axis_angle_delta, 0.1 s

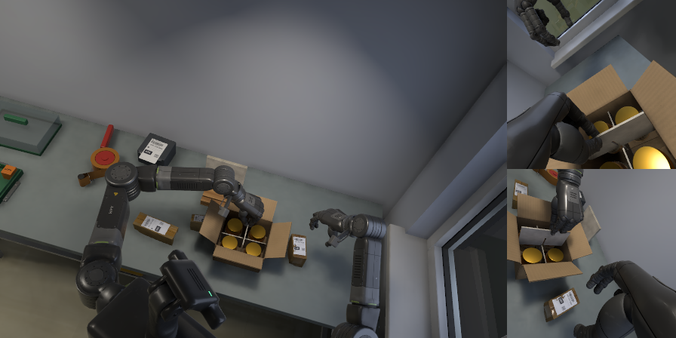R 598 -152 261, 0 0 -100, 39 92 0, 55, tips 15 12 125, 24 82 126, 6 82 126, -10 40 66, -21 39 59. L 533 71 165, 0 -5 -100, -46 89 -5, 0, tips 15 -37 124, 17 -50 125, 7 -45 63, -10 -43 56, -22 -42 50. Base. Camera -179 -203 1387, 58 25 -77, 57 -81 16

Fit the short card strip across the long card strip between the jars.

right position: 0.0 0.0 0.0; gripper: 5.5; thumb: 0.0 0.0 0.0; index: 0.0 0.0 0.0; middle: 0.0 0.0 0.0; ring: 0.0 0.0 0.0; little: 0.0 0.0 0.0
left position: 0.0 0.1 -2.7; thumb: 0.1 -1.0 -0.3; index: 0.1 0.7 -0.2; middle: 0.0 0.1 0.1; ring: 0.0 0.1 0.0; little: 0.0 0.0 0.0
base: 0.0 0.0 0.0
